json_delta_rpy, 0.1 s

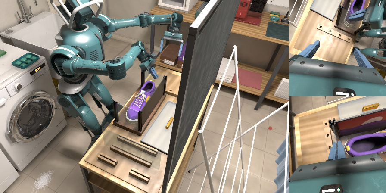R 490 13 166, 59 -11 -80, -19 -98 0, 3. L 539 177 250, -1 -50 -86, -100 0 1, 110. Base. Camera 705 -1061 1028, -18 70 -69, 96 27 2

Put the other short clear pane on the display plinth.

{"right": {"grip": 0.17}}
